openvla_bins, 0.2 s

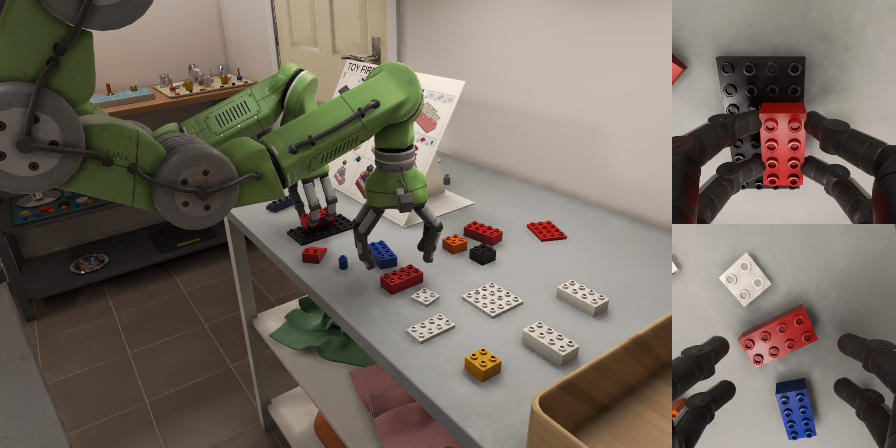R 98 46 835, 7 89 44, -99 11 -6, 76, tips 18 -46 146, 18 46 146, -18 46 146, -18 -46 146. L -42 -20 1040, 13 87 47, -49 -35 80, 25, tips 18 19 146, 18 -22 146, -18 -21 146, -18 20 145. Base. Camera 469, -7 -90 -44

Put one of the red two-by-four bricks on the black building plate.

128 128 128 128 128 128 154 128 128 128 128 128 128 128 128 128 128 128 128 128 130 129 128 128 128 21 128 128 128 128 128 128 128 128 128 128 128 128 128 128 128
